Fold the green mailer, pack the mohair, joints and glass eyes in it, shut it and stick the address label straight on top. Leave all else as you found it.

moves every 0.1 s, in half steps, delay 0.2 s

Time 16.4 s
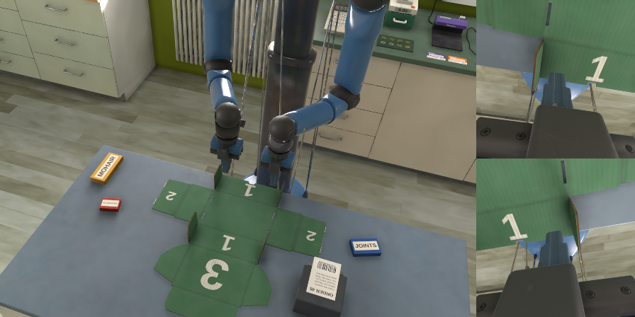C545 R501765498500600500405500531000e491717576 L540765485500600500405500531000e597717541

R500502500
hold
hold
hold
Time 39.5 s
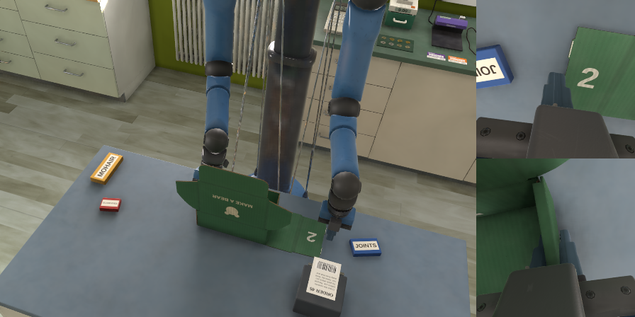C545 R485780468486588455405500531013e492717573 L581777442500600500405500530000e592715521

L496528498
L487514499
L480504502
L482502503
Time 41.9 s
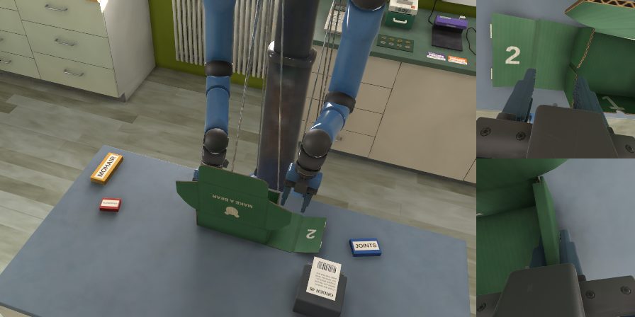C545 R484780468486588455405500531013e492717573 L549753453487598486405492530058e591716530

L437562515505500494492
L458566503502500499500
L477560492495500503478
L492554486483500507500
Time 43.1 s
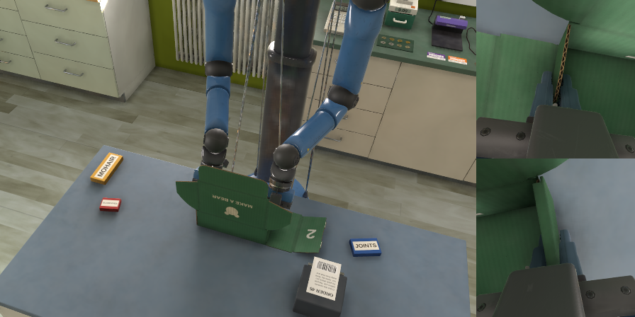C545 R484780468486588455405500530013e492717573 L537779451485587453405500531012e595717539

L499516498
L498520497
L497518495
L499520498500498500500
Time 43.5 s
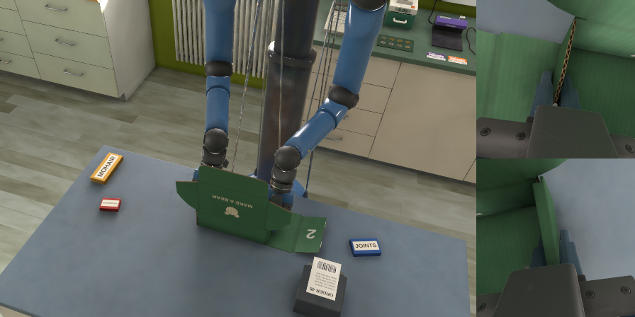C545 R484780468486588455405500530013e492717573 L537781451485587453405500531012e595717540

L500522497
L500522497
hold
hold
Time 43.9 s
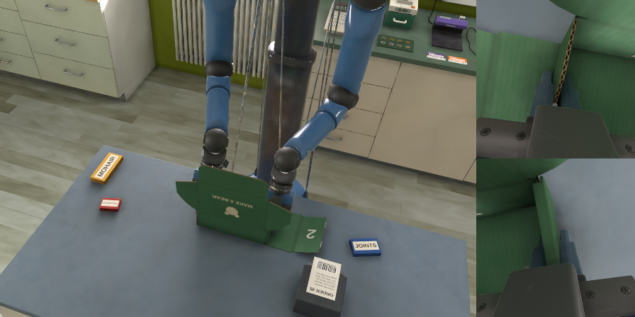C545 R484780468486588455405500530013e492717572 L537782451484587453405499530012e595717539

L499506496497500500510
L498488497
L500452503
L501414509
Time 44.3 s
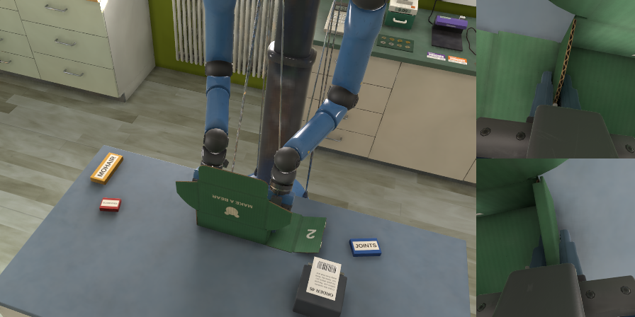C545 R484780468486588455405500530013e492717573 L537781451485588454405500531012e595717539

L504400512
L510408507502500499478
L543452491520498493500
L580496477540498486500
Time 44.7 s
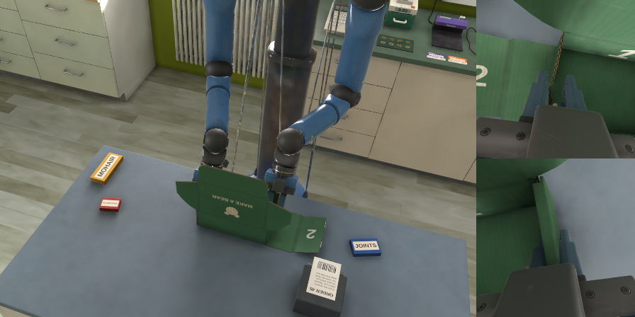C545 R484780468486588455405500530013e492717573 L538763454485587453405500531022e597717542

L603510468544500486500
L612512467539502489500
L612520467538502498500
L606534469536502506500
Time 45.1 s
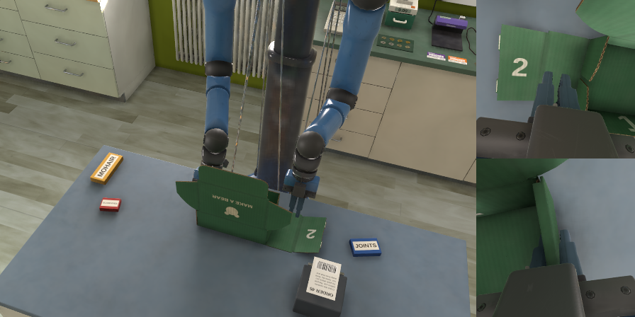C545 R484780468486588455405500530013e492717573 L556760449492597476405499530003e593717536

L594554470536502519500
L579564473531502527500
L546540482518500519500
L514514492
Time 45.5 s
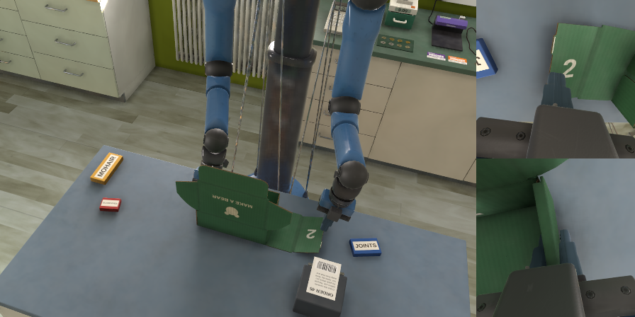C545 R484780468486588455405500530013e492717573 L578769444482598502406482530000e593715523

L499502498
hold
hold
hold
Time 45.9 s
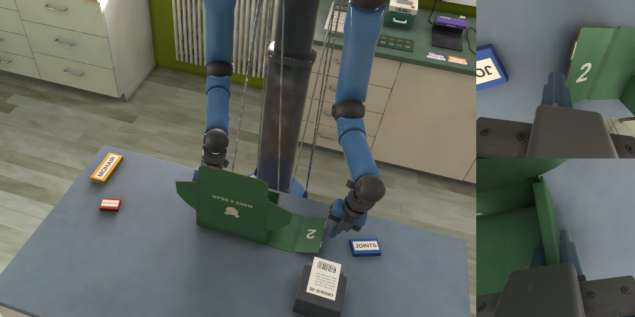C545 R484780468486588455405500530013e492717573 L582772442476597507408475529000e595714517

L495542496503500505500
L490574500505500511500
L486558500504500509500
L483522500502500506500
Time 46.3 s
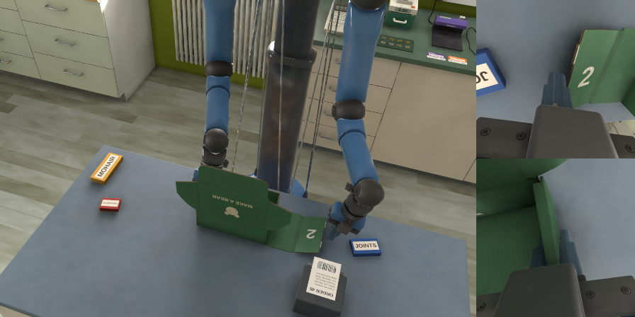C545 R484780468486588455405500530013e492717573 L581778443474596509408472529000e595714517

L481490501504500516500
L481470504508500529500
L474456504505498528500
L463446507498496518510
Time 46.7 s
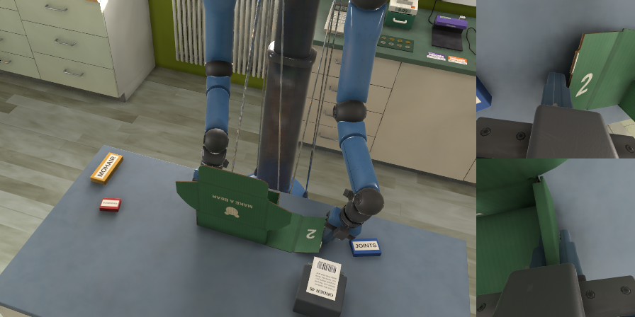C545 R484780468486588455405500530013e492717573 L578781444463592512412461528000e595714515

L449432512490496497509
L436424517482496478532
L428428520477494467500
L425438519477494465540
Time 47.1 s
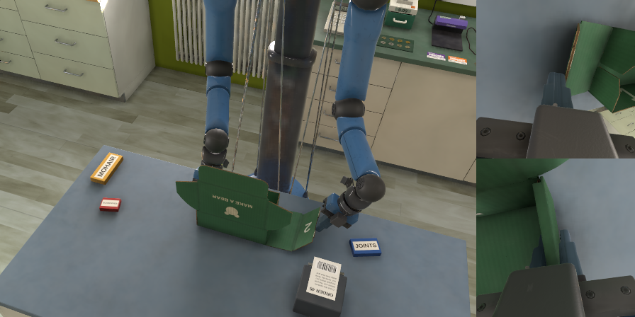C545 R485780468485588455405500530013e492717573 L569767446458590507414458528000e595715520

L422452519478498466540
L419468521481500470540
L416490521486500473540
L416514521494500477533
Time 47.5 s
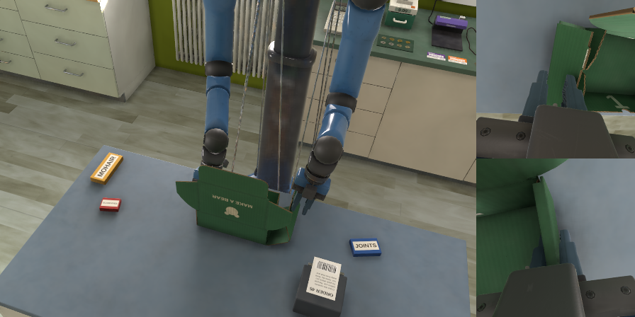C545 R484780468486588455405500530013e492717573 L553754451482598489406486530030e591716529

L424542518501500487500
L438562513507500495496
L461566504503500500500
L480562492492500503478
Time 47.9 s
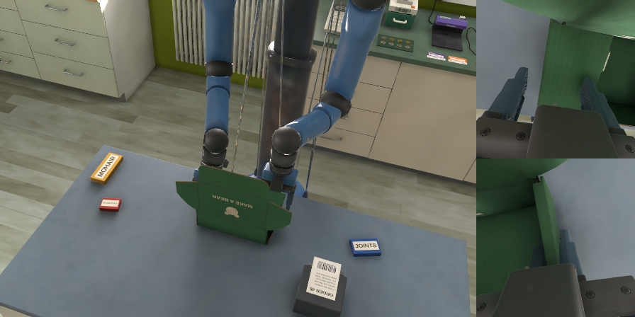C545 R484780468486588455405500530013e492717573 L537759456496599485405501530070e587716528

L494556485480500507500
L502550482471500511463
L509546479467500512500
L506546478467502512476
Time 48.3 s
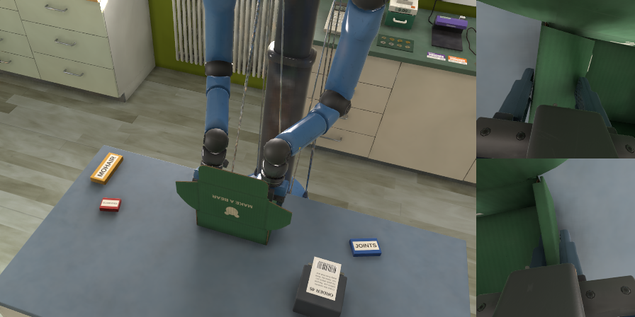C545 R484780468486588455405500530013e492717573 L533771455493597476405501530051e587716529

L509536479471500508500
L512530482480500507490
R497520495 L511522487490500503490
L509512491
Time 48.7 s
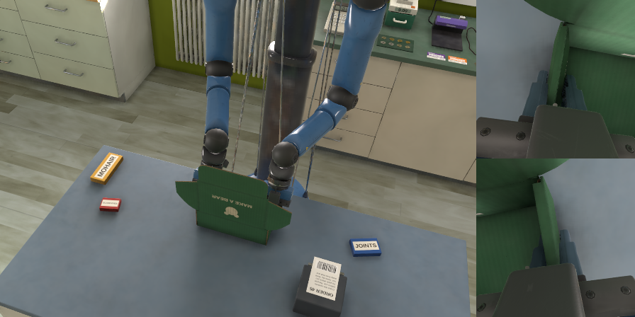C545 R484780468485588455405500531013e492717572 L536778452486588455405500530020e594717538

hold
L505510494
L504516492
L504524492
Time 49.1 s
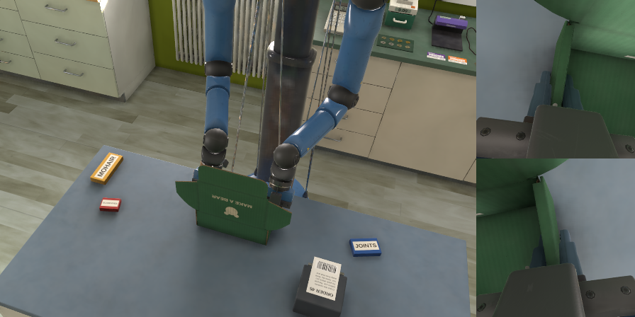C545 R484780468486588455405500531013e492717573 L536779451485587453405500530016e595717540

L505530494502500499497
L505536494502500499500
L505538494
L504540492
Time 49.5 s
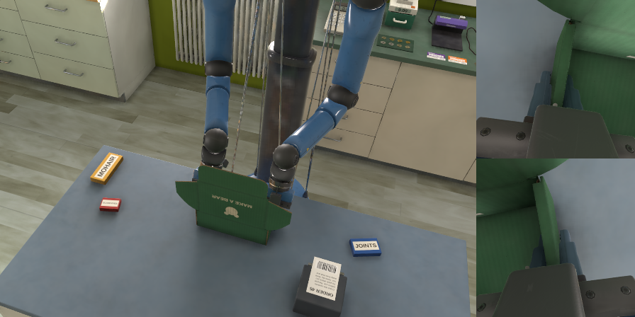C545 R484780468486588455405500531013e492717572 L537779451486587453405500530016e595717539

hold
hold
hold
L503514490496502501506
L501496492496502501505
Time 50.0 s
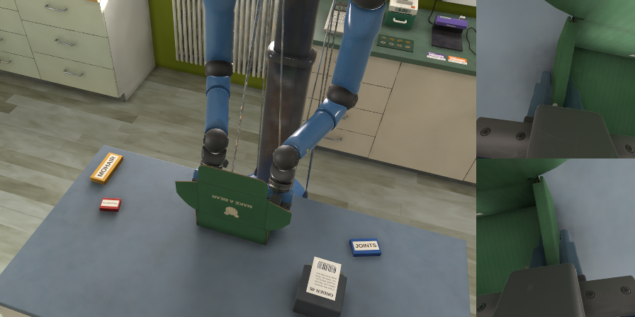C545 R484780468486588455405500531013e492717572 L537780451486588454404500529016e594717538

L503494490
L503500490494502502497
hold
L503506493497500500500
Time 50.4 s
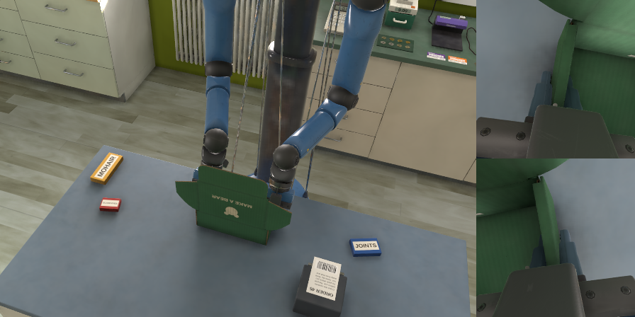C545 R484780468486588455405500531013e492717573 L537779451486588454405500530014e595717539

L503512493
L504520495
L504528495
L504532495
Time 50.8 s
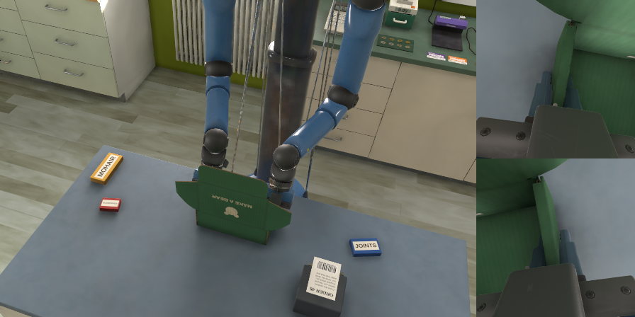C545 R484780468486588455405500531013e492717573 L537779451485587453405500530014e595717539

L504534495
L504536495
L505536494
hold
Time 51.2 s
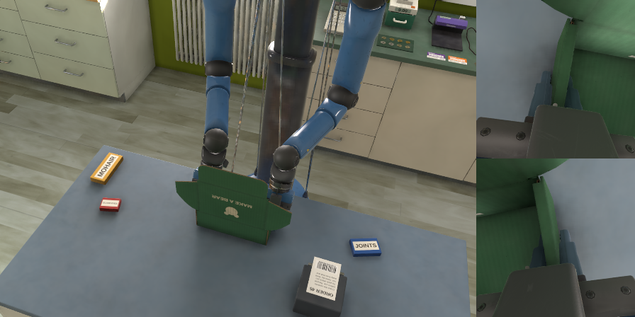C545 R484780468486588455405500531013e492717572 L537780451485587453405500530014e595717539

hold
hold
R497512492 L503522493
R499508491494500502521 L500510493496500501520
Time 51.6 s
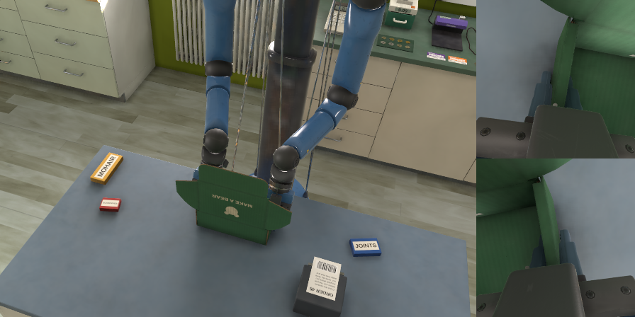C545 R484780468486588455405500531013e492717572 L537780451486588454405500530014e594717538

R500506490 L500508493
hold
hold
L501510494
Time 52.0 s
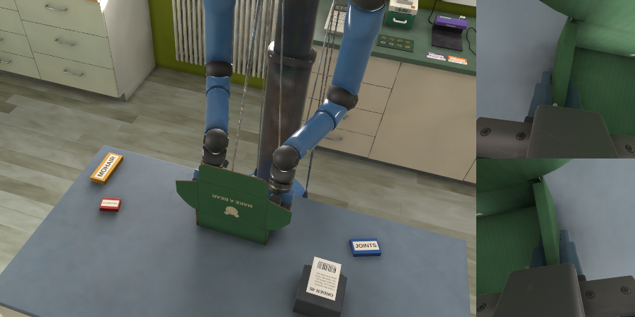C545 R484780468485588455405500531013e492717573 L537780451486588455405500530021e595717539

hold
R498502497 L502504496
R498468501 L504470502
R500428507 L506430508
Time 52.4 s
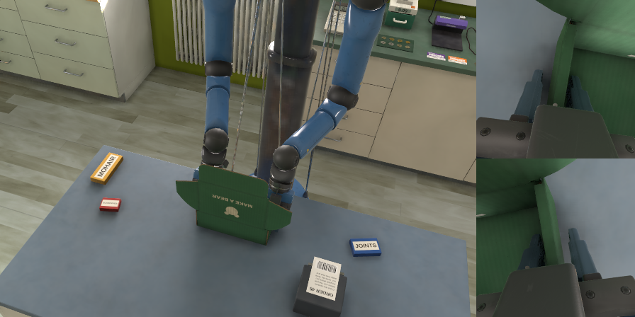C545 R484780467486587453405501530034e492717573 L537780451485587454405500530034e595717539

R503406515498500501500 L504404512
R504408517 L506408515
R504444512 L504444509
R500482503 L501482502
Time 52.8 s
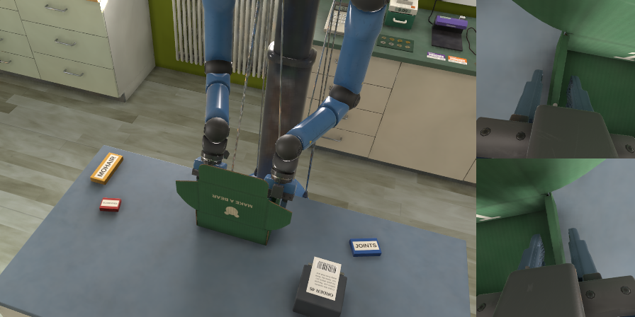C545 R485770468485587453405500530034e492717576 L537770452485587453405500530034e597717542

L499500498
hold
hold
R501500502
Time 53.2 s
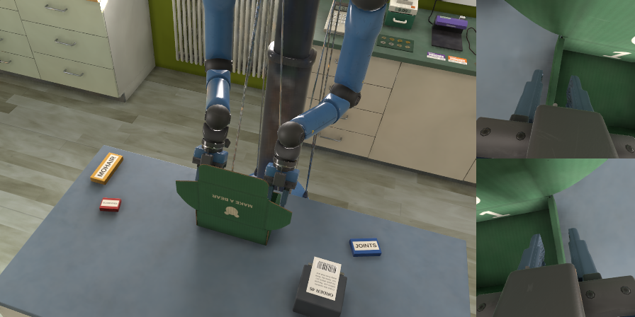C545 R485759470485587453405500530034e492717577 L538760454485587453405500530034e598717542

R502500503 L502500503
R502498506 L503500505
R501498504 L502500503
R501500502 L501500502
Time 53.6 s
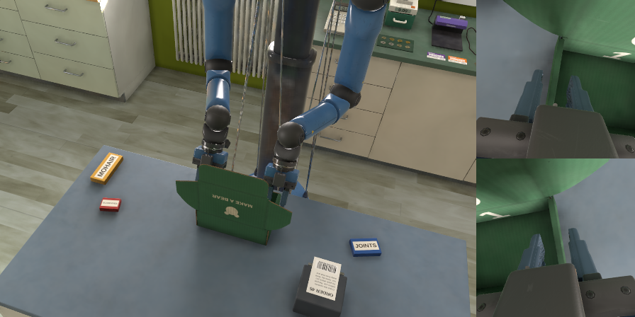C545 R485760470485587453405500530034e492717577 L538760453485587453405500530034e598717542

hold
hold
R493498505500500500540 L507500500500504500540
R458488520502500499540 L545494490504524495540
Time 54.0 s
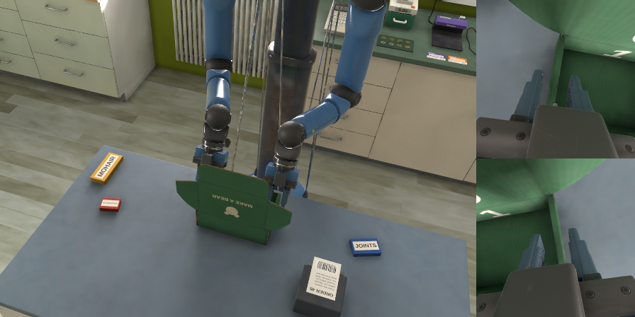C545 R485759470485587453405500530034e492717578 L538760454485587453405500530034e598717543

R419478538504500499540 L585490478509544489540
R401474547506500498540 L603488475510554486540
R398472546506500498538 L606488476511556485537
R399472545506500498500 L606488473511556485500
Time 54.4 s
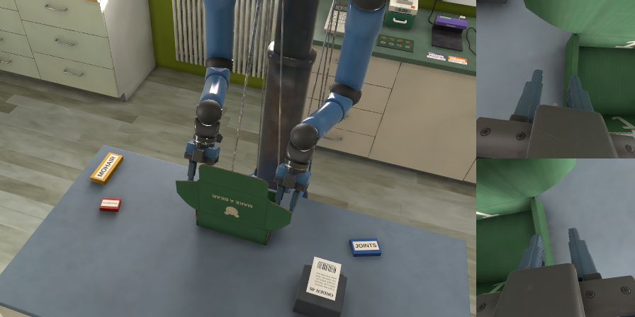C545 R476757475486588454405500530039e493716581 L548759452481589459411503546040e598717545

R399474545507500500500 L608490472511558485500
R398480546507502500500 L609496474511556485500
R399488548509502499500 L609504474512554486500
R400506549510500497500 L607518475511550487500
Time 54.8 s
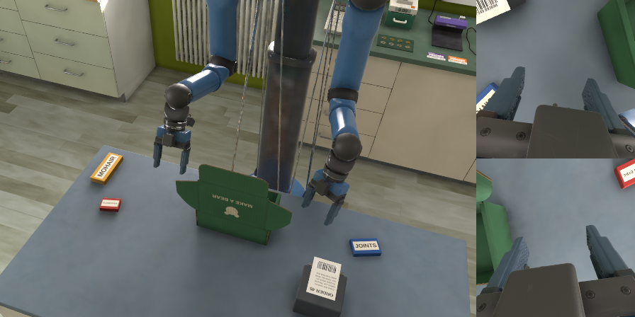C545 R454751485488590458405501530077e496716580 L571756446476594475439506579077e595717539

R399522548513500498500 L606532473510548486500
R399534548516502496500 L605540474510546486500
R402540548518502494500 L597540475508540487500
R402540548518500497500 L560526484504524492500
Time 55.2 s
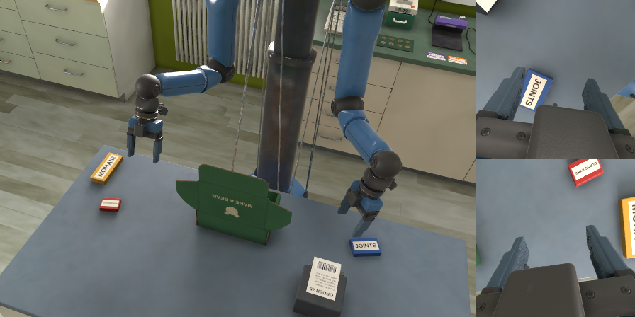C545 R432751495489593464405501530077e493717572 L595760441478597491474503597077e597716524

R402540548518500497500 L520508493502508496500
R400540549517500496500
R408538546517500496500
R445522530
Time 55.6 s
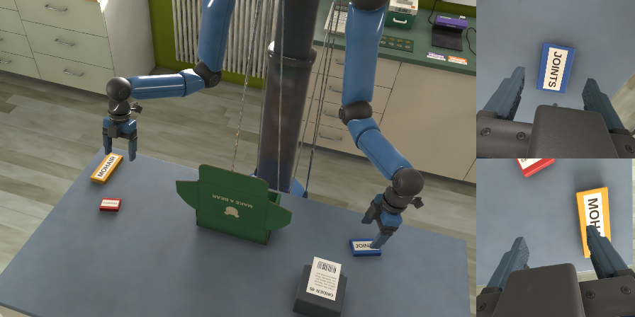C545 R411760506493597476405500530077e481716564 L608765437482598499494500600077e600714515

R483506510
R500500500
hold
L501500502
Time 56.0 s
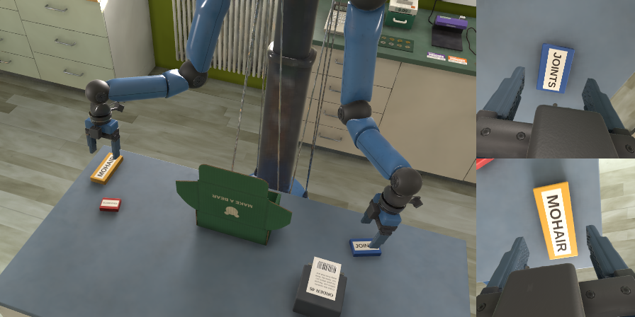C545 R398766513495598483405501530077e472714560 L608765437483599499493500600077e600714515

hold
hold
R499500498 L497498500
R499500498
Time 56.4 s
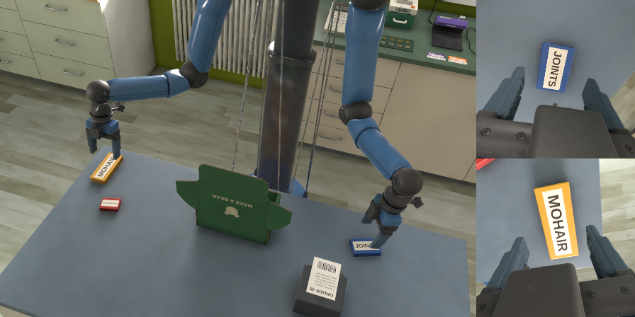C545 R399765512495598483405500530077e472714560 L608765437483599499493500600077e600714515

hold
hold
hold
R497540495
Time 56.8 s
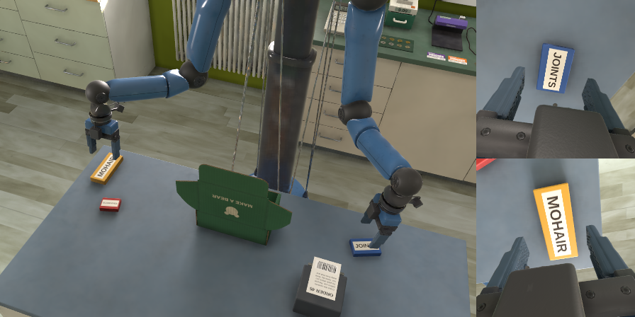C545 R398766512495598483405500530077e471714560 L608765437483599499493500600077e600714515

R494578492
R498576494
R499556498
R500536500
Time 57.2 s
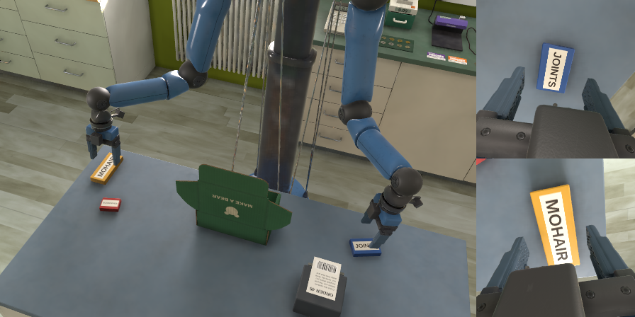C545 R398774511495598483405500530077e471714560 L608765437483599499493500600077e600714515

R501522502
hold
R500502500
R500500500
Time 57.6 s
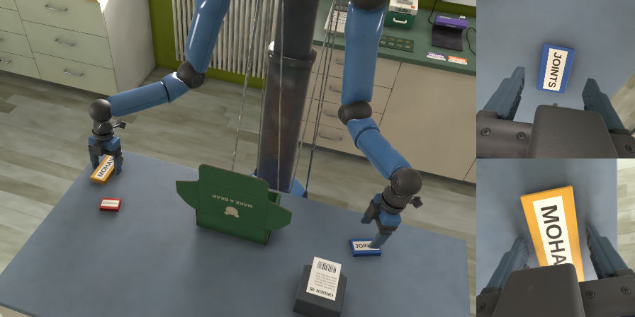C545 R398783511495598483405500530077e470713559 L608765437483599499493500600077e600714515

R500500500502500499474
hold
R500498500500500500500
hold
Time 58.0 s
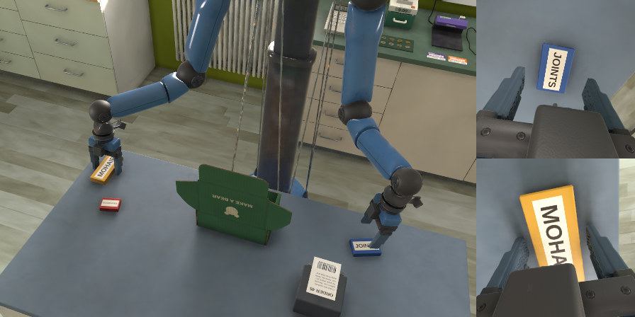C545 R398784511495599484405500530077e470713559 L608765437483599499493500600077e600714515

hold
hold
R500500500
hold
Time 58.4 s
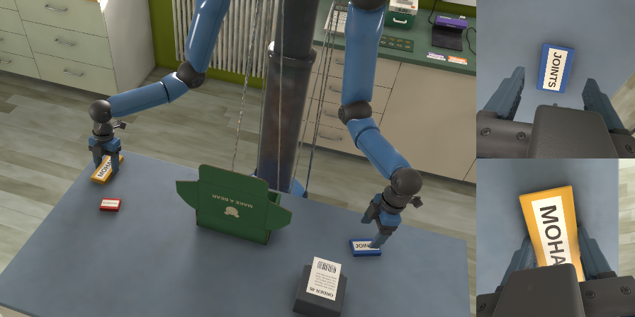C545 R398783511495599484405500530054e470713559 L608765437483599499493500600077e600714515

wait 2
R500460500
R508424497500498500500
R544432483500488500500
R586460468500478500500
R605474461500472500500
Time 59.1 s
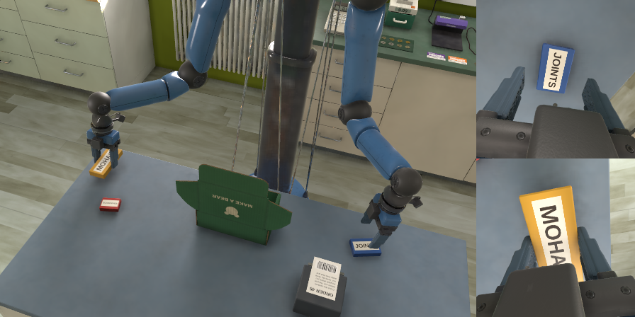C545 R399773510495598483404500529055e471714559 L608765437483599499493500600077e600714515

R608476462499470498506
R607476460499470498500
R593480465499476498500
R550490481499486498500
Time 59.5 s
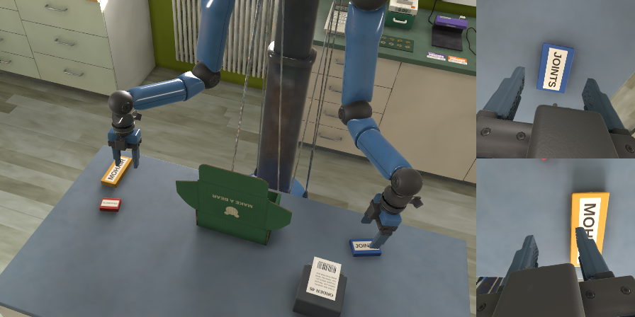C545 R422767502498599483400500508051e482716563 L608765437483599499493500600077e600714515

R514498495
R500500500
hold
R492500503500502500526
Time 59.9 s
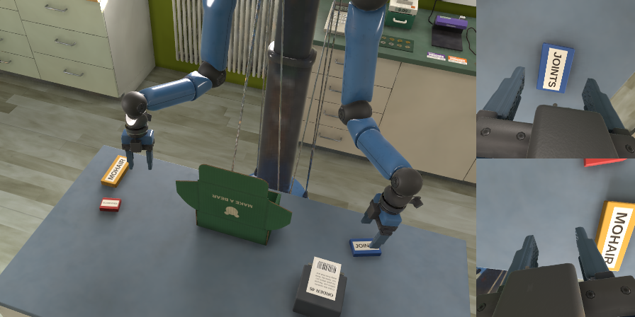C545 R431765499500598482400500500051e486717566 L608765437483599499493500600077e600714515

R454498518500514500500
R411498534500528500500
R390500542500534500500
R395500539500532500500
